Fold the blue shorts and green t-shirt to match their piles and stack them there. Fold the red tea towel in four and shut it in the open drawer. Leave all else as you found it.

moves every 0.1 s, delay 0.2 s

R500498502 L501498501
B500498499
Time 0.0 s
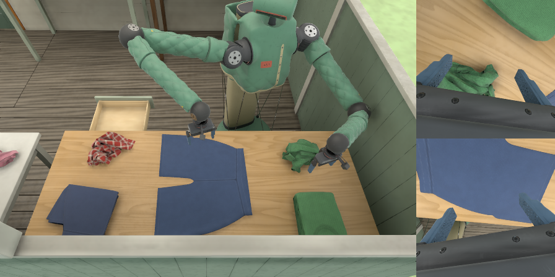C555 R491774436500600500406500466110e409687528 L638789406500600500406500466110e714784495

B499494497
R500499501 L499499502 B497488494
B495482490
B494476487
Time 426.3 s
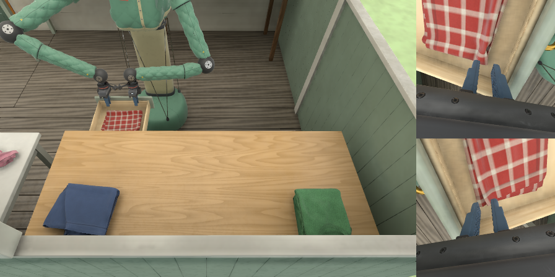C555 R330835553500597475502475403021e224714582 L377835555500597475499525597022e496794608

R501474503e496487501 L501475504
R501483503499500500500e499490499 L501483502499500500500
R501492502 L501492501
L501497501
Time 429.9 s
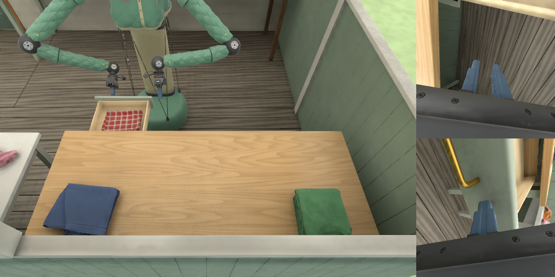C555 R330845574501555416501416445000e223751602 L421816548501583444499556583022e538770625

R500499500
hold
R500499500
R500499499
R500499496499500500500
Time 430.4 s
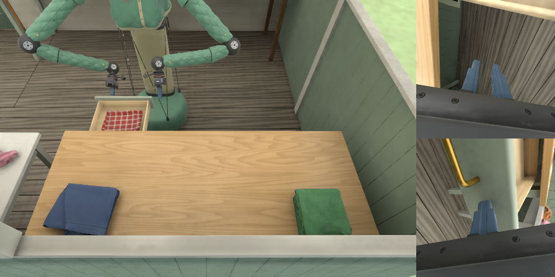C555 R330845574501555416501416445000e223751602 L421816548501583444499556583022e538770625

R500499493
R501500491499500500500
R501499488498500500500e504497492
R501500481e505496490
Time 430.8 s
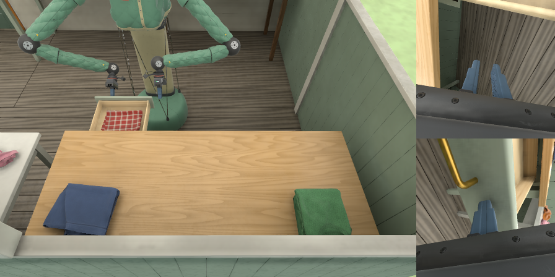C555 R330845572501554416501416446000e223751602 L421815548501583444499556583022e538770625

R501500476497499500500e504496491
R501500472497499500500e504496491
R501500468497500500500e505495489
R501500466497500500500e506495488
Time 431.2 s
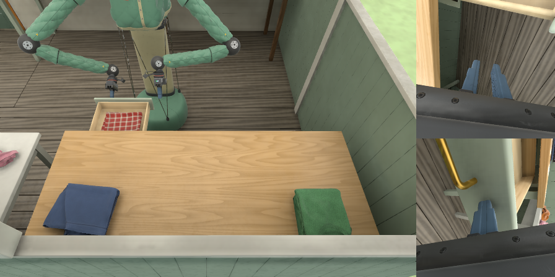C555 R330845566501551414501414449000e224749599 L421815548501583444499556583022e538770625

R501500464497499500500e506495488
R501500463497499500500e507495487
R501500462e508495487
R502500462498500500500e508495487
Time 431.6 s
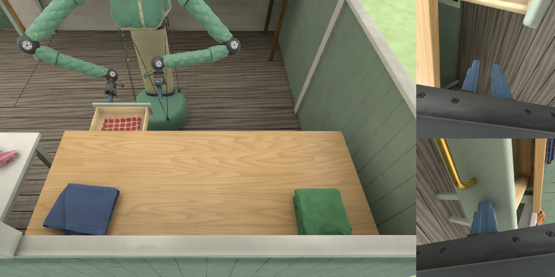C555 R330845553501548412501412452000e226748595 L421816548501583444499556583022e538771625

R502500463497499500500e509496488
R502500463497499500500e509497488
R502500465498499500500e509497488
R502500466498499500500e509497488
